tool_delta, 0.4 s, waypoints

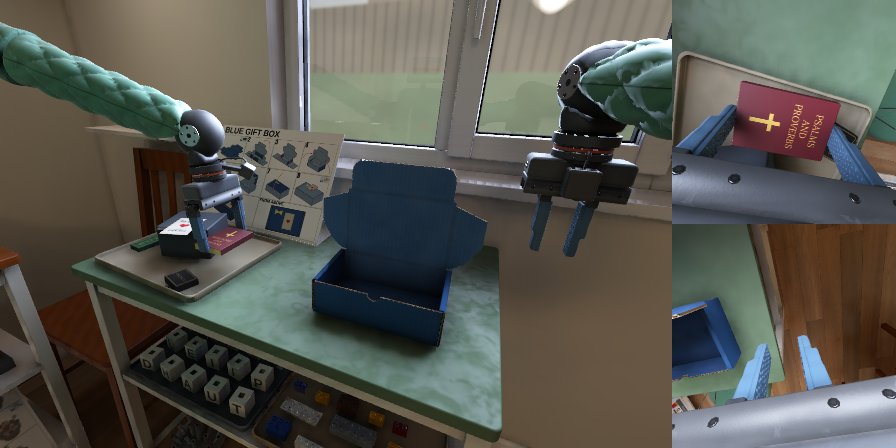R 311 189 410, 0 100 0, 92 1 -39, 32. L -231 281 618, 12 99 -5, -41 0 -91, 99. Base. Camera 1121, 1 37 93, 100 -2 0

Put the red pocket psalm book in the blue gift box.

R500500500 L556498464505500466487 B500500500
